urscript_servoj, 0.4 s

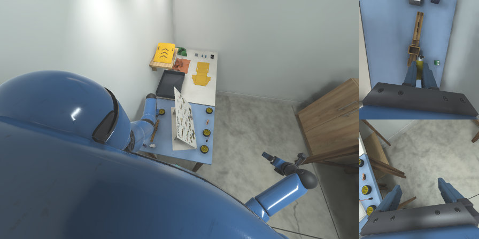R joints 29 0 106 23 -81 153, 511 -361 993, 54 13 -83, 2 -99 -14, 94. L joints 36 26 50 -6 -95 -16, 399 480 851, -33 -12 -94, -35 94 0, 17. Torso joints 824. Base. Camera 87 35 1734, 43 26 -86, 52 -86 0
servoj([0.5129, 0.0087, 1.8437, 0.3954, -1.4052, 2.6751]) # right
rq_move(0) # right
servoj([0.6369, 0.4461, 0.8691, -0.1016, -1.6558, -0.2738]) # left
rq_move(208) # left
set_torso([0.824])
set_base([0.000, 0.000, 0.0000])

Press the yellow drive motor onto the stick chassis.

servoj([0.6007, 0.4500, 0.8267, -0.0797, -1.6224, -0.2384]) # left
rq_move(255) # left
set_base([0.000, 0.000, 0.0001])
